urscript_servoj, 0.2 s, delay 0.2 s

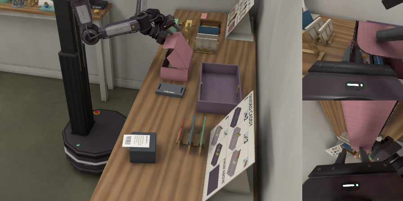R joints 6 0 -18 100 -43 -52 -37, 527 53 1085, 50 58 -65, -79 0 -61, 40. L joints 48 27 -116 86 60 -58 -113, 536 93 981, 91 4 -41, 7 -100 5, 13. Torso joints 944. Base. Camera 819 -1814 1984, -18 78 -60, 97 23 0
servoj([0.1076, 0.0060, -0.3141, 1.7520, -0.7505, -0.9055, -0.6427]) # right
rq_move(162) # right
servoj([0.8291, 0.4736, -2.0291, 1.5053, 1.0404, -1.0119, -1.9785]) # left
rq_move(224) # left
set_torso([0.944])
set_base([0.000, 0.000, 0.0000])

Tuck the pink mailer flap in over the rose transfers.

servoj([0.1094, 0.0097, -0.3200, 1.7480, -0.7368, -0.9006, -0.6513]) # right
servoj([0.8457, 0.4694, -2.1275, 1.6158, 1.2803, -1.0687, -2.1514]) # left
set_base([0.000, 0.000, -0.0001])
